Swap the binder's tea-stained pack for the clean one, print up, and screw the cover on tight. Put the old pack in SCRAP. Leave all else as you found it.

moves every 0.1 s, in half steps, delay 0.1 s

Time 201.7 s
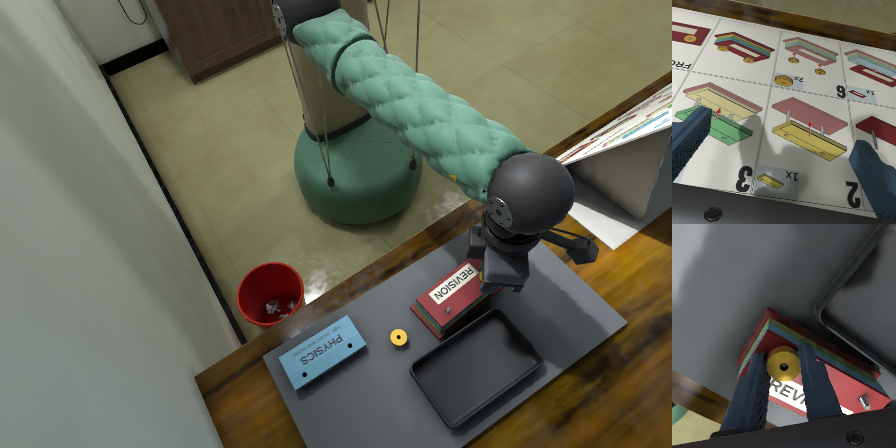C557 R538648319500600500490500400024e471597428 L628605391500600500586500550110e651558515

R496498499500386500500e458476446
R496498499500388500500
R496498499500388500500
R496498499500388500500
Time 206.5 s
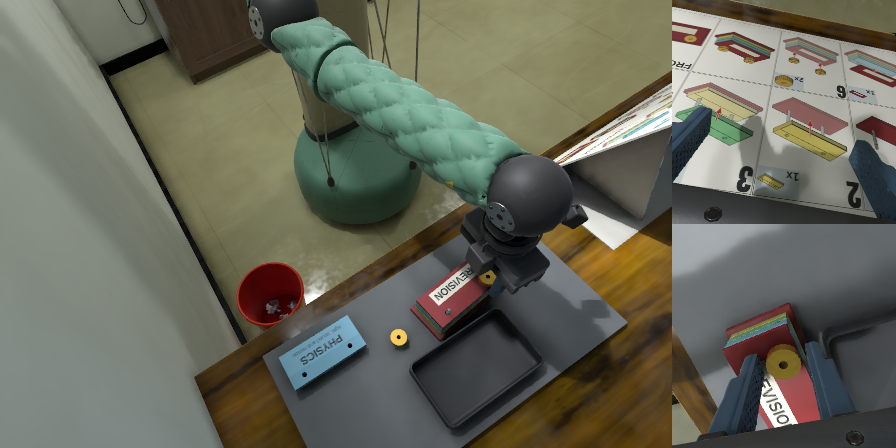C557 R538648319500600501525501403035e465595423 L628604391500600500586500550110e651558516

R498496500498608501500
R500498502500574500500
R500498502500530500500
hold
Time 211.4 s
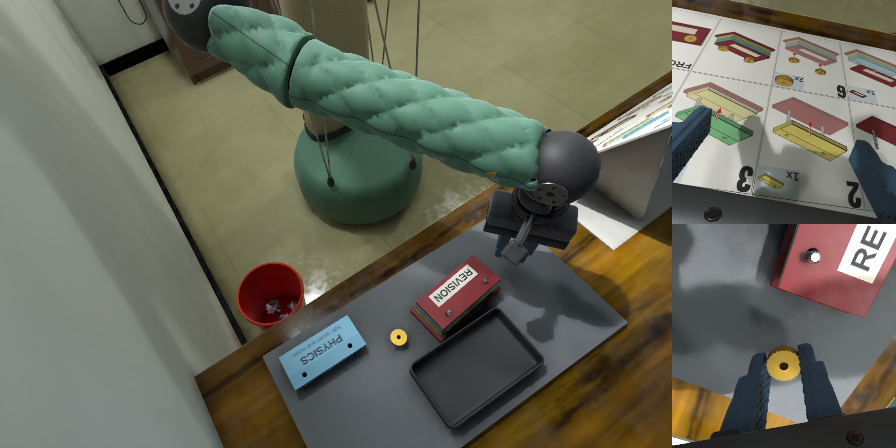C557 R551655332500600500406500535023e442572393 L628605391500600500586500550110e651558516

R498520501
R498506501
hold
hold
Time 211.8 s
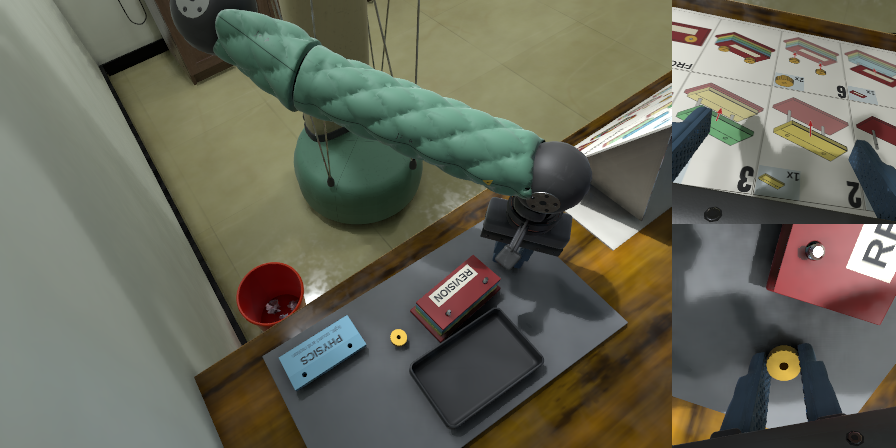C557 R551660332500600500407500537023e444574395 L628604391500600500586500550110e651558516

hold
R498498501500500500521
hold
hold
hold
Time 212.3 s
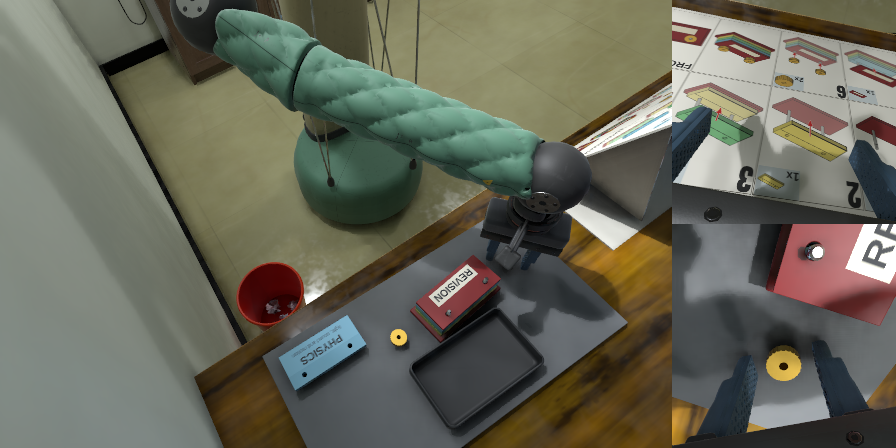C557 R551660332500600500407500537044e444574395 L628604391500600500586500550110e651558516

R500488500500502500500
R500472500500504500500
R498450500500508500500
R492430498500512500500
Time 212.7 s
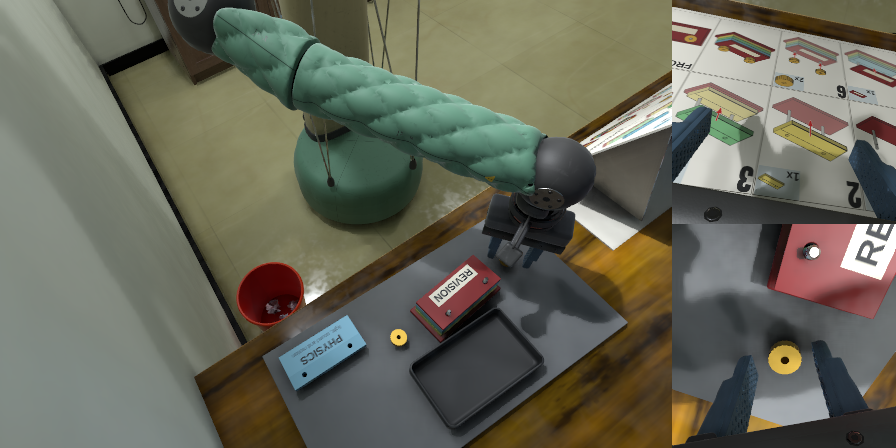C557 R551656332500600500408500539044e443573394 L628604391500600500586500550110e651558516

R479424487500520500500
R456436471500530500500
R435458455502536500531
R423482446502538499500
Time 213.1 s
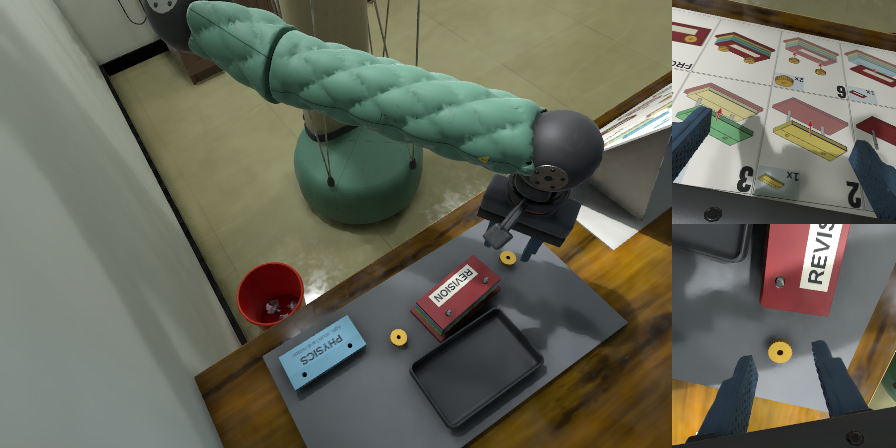C557 R545643328500600499416500554044e437570392 L628604391500600500586500550110e651558516

R423500446500536500500
R427508451500532500500
R444504461500526500500
R460500472500520500500
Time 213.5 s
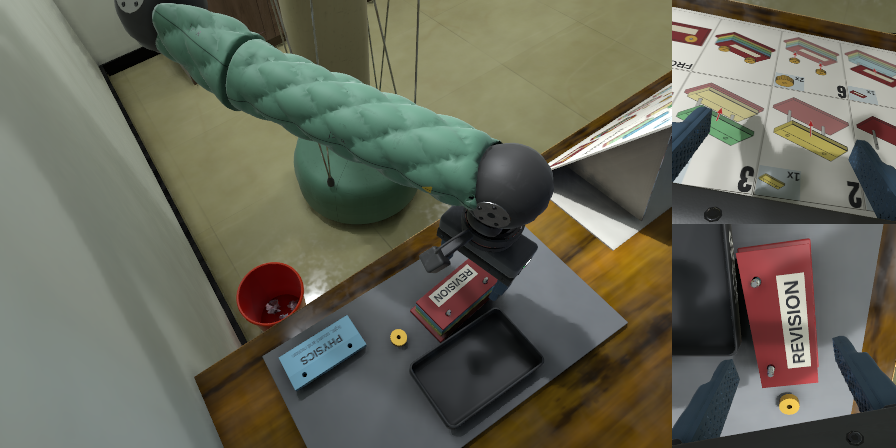C557 R529643317500600500432500573075e428569392 L628604391500600500586500550110e651558516

R474498481498512500500
hold
hold
hold
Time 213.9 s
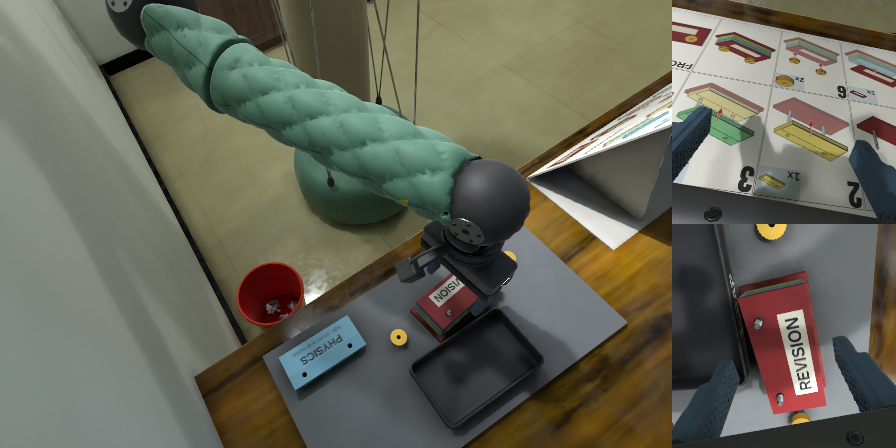C557 R525643313501600500438500578075e425569392 L628604391500600500586500550110e651558516

hold
hold
hold
R501496504
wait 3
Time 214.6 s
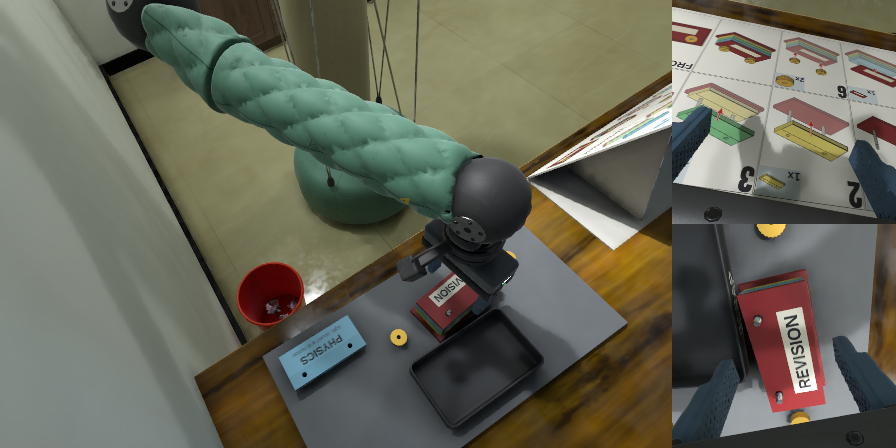C557 R525643314500600500438500578075e425569392 L628604391500600500586500550110e651558516

R507510506500502500500
R512524511
R511530513
R506528508
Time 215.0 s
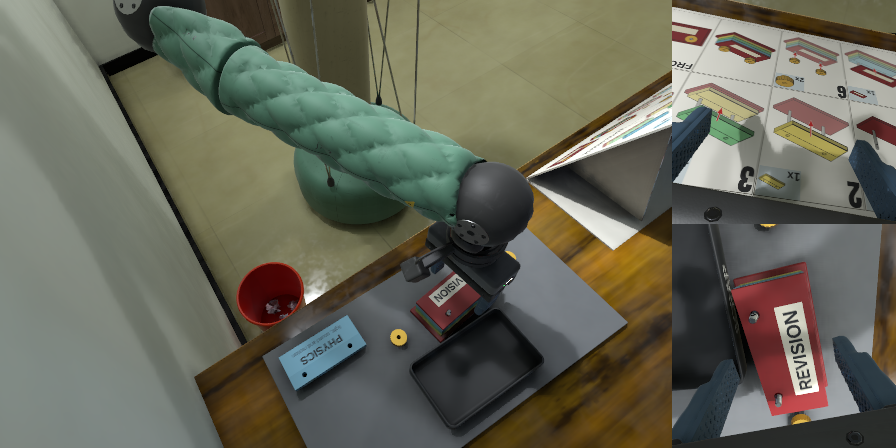C557 R526647315500600500438500579075e427570392 L628604391500600500586500550110e651558516

R503518505
R501506504
hold
R500496502500500500475
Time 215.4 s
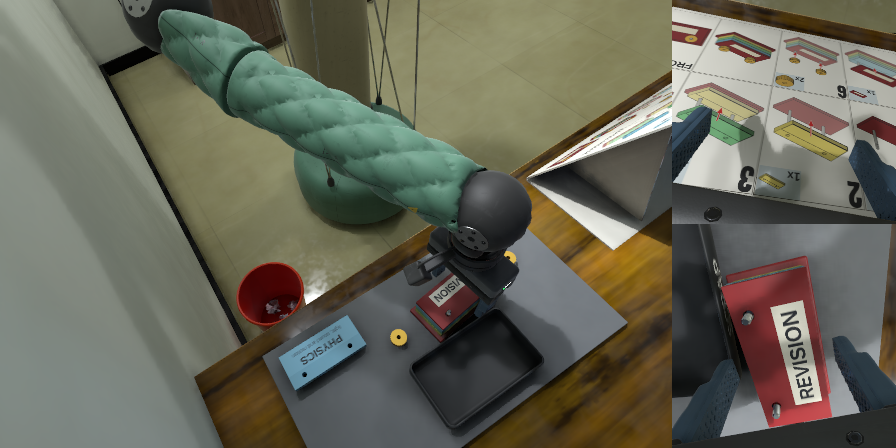C557 R527651315500600500438500579075e428572393 L628604391500600500586500550110e651558516

hold
hold
hold
hold
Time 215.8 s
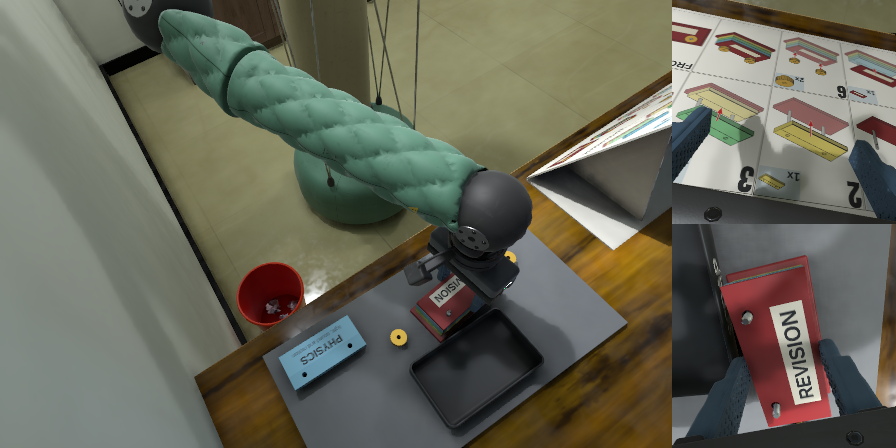C557 R527651315500600500438500579055e429572393 L628604391500600500586500550110e651558516

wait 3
R500482502
R500466502
R503456503
R510460502e522486485
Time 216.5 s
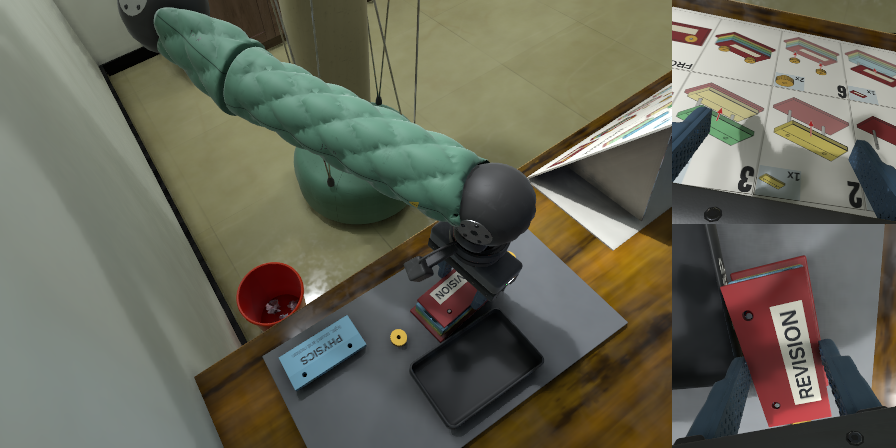C557 R527646315500600500438500579055e428571393 L628604391500600500586500550110e651558516

R532470504e545486484
R556482506e571492487
R582490508
R599494508
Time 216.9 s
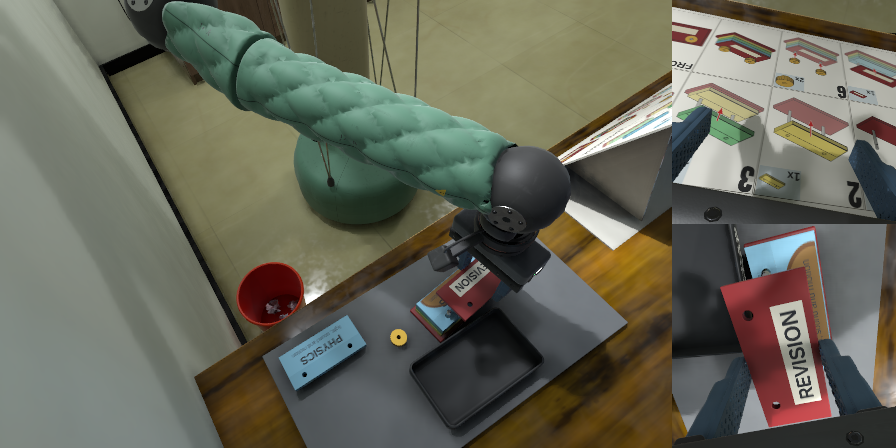C557 R539642316500600500438500579055e437569390 L628604391500600500586500550110e651558516

R607498508
R604508511
R578536509
R544564505
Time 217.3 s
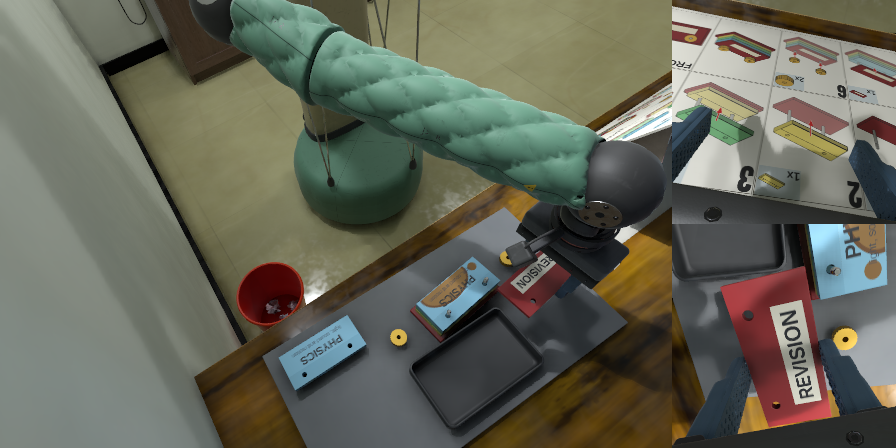C557 R558644317500600500438500579055e453568390 L628605391500600500586500550110e651558516

R516568504
R501558502
R494542501
R496522501
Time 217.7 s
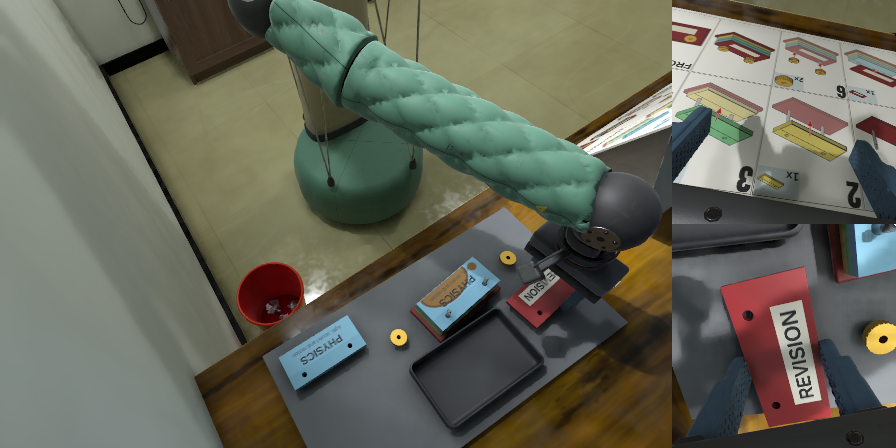C557 R562658317500600500438500579055e465569393 L628604391500600500586500550110e651558516

R498508501
hold
hold
hold
hold
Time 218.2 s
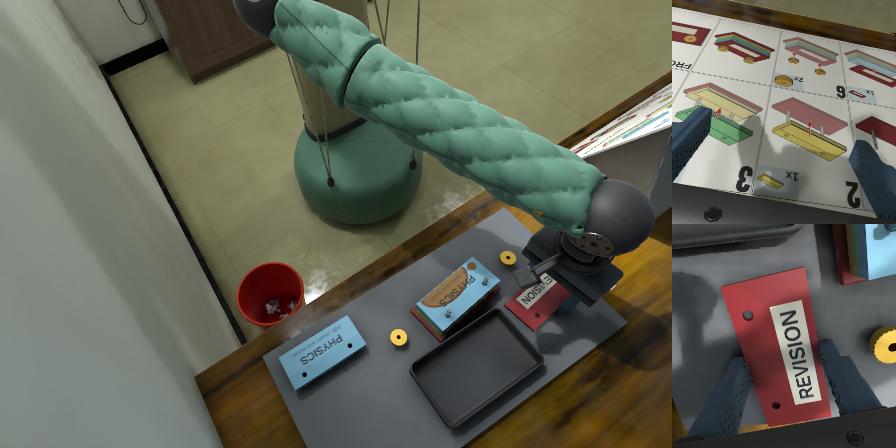C557 R562660317500600500438500579055e466570394 L628604391500600500586500550110e651558516

hold
R494498501
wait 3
R498498501500500500515
hold
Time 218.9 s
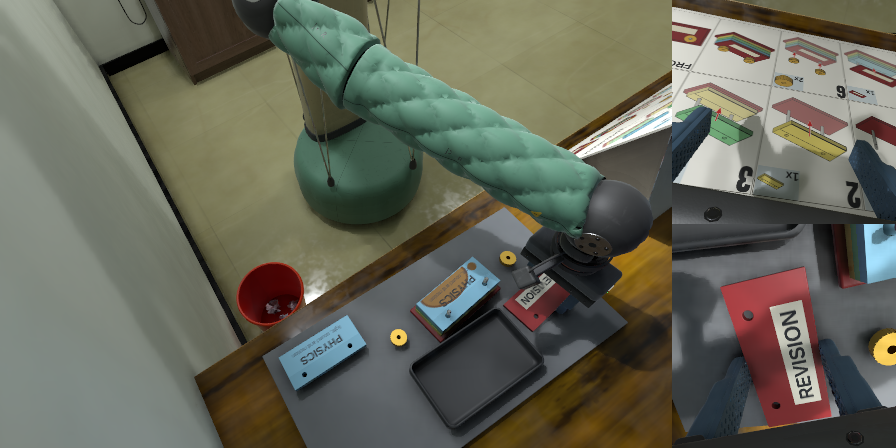C557 R562660317500600500438500579055e466570394 L628604391500600500586500550110e651558516

hold
hold
R498492501
R496476501
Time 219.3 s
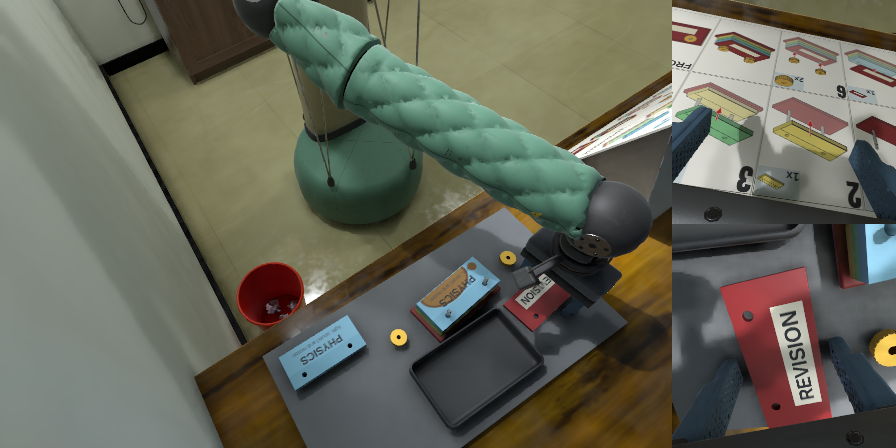C557 R562660317500600500438500579070e466570394 L628605391500600500586500550110e651558516

R492458500
R482440500
R467428498500500500505
R442432494
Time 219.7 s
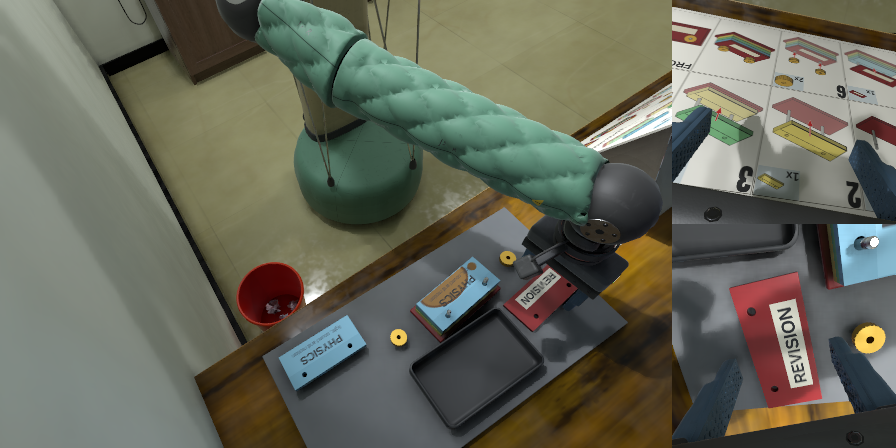C557 R559649316500600499438500579070e457569392 L628604391500600500586500550110e651558516

R420446491
R403472491
R399492492
R401500490
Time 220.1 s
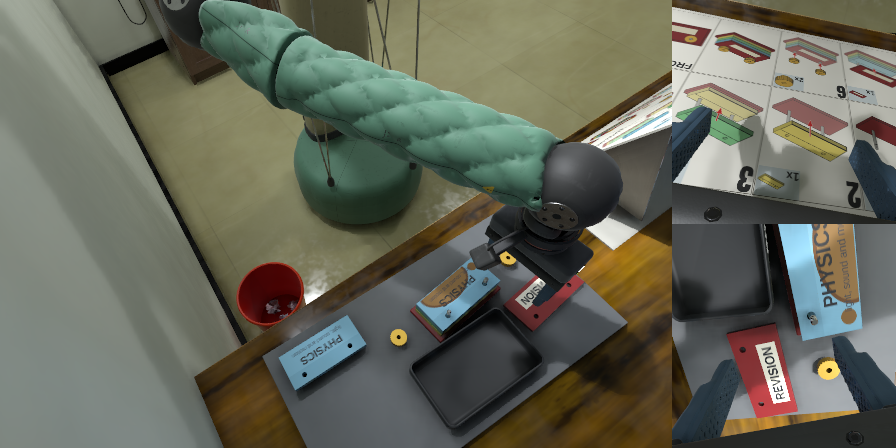C557 R543642315500600499438500578075e443569390 L628604391500600500586500550110e651558516

R417504492e453494497
R434504494
R453502497
R475498500
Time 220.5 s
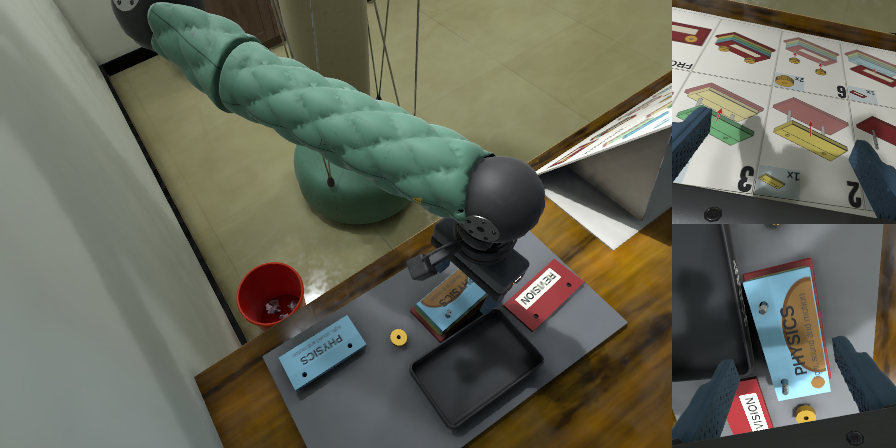C557 R527643313500600500438500579075e428568391 L628604391500600500586500550110e651558516

hold
hold
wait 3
R501496504
hold
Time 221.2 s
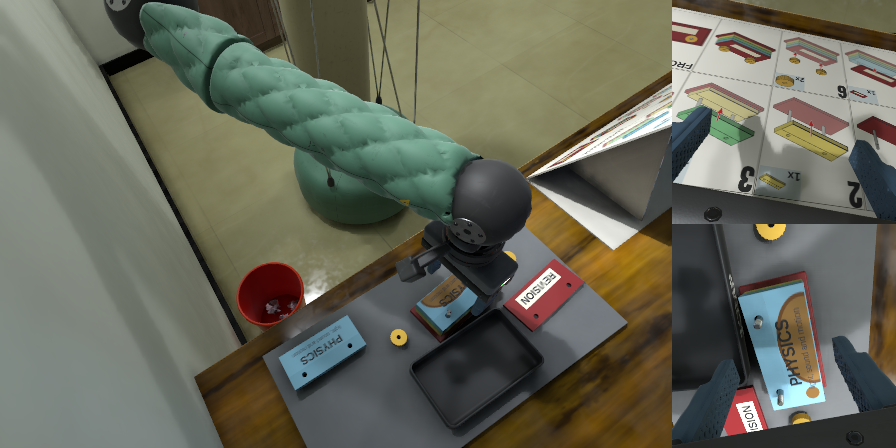C557 R524643313500600500438500579075e425568391 L628604391500600500586500550110e651558515

hold
hold
R505508505
R510520509
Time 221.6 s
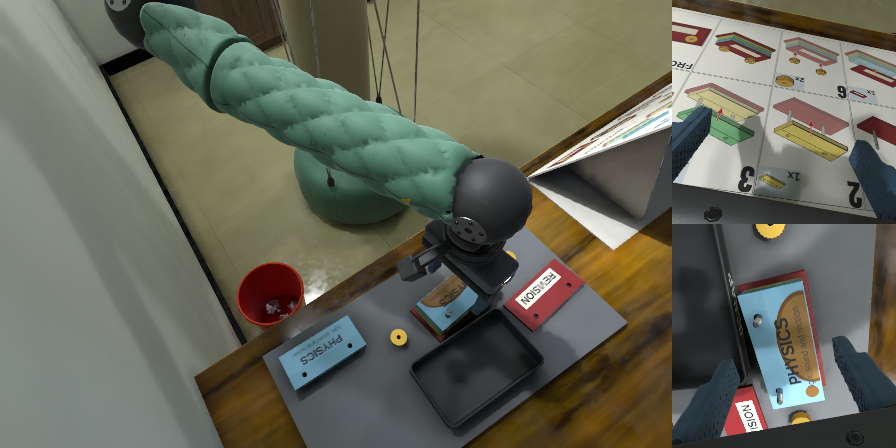C557 R525643314500600500438500579075e425568391 L628604391500600500586500550110e651558516

R512528511
R508528508
R506528508
R502522507
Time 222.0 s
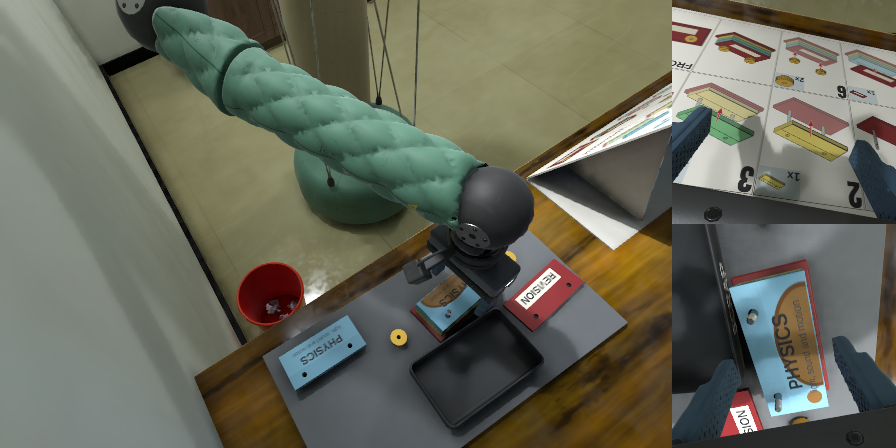C557 R527649315500600500438500579075e428570392 L628604391500600500586500550110e651558516

R499512504
R498504501
hold
hold
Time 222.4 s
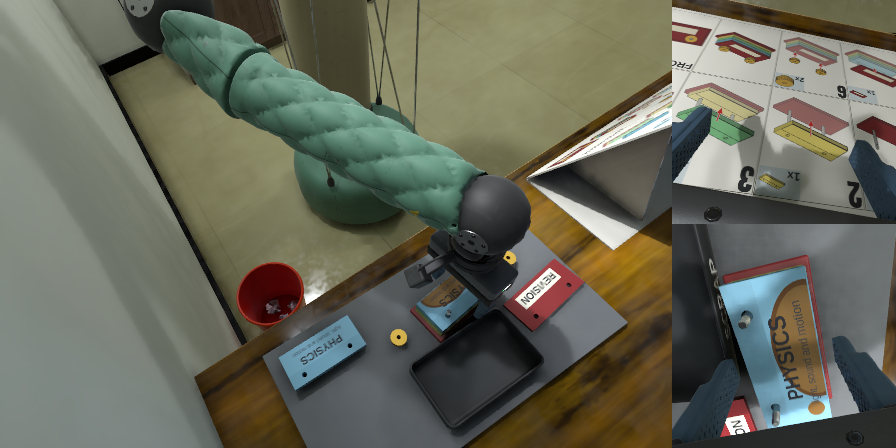C557 R527653315500600500438500579075e429572393 L628604391500600500586500550110e651558516

R500498502500500500475
hold
R500496502
hold
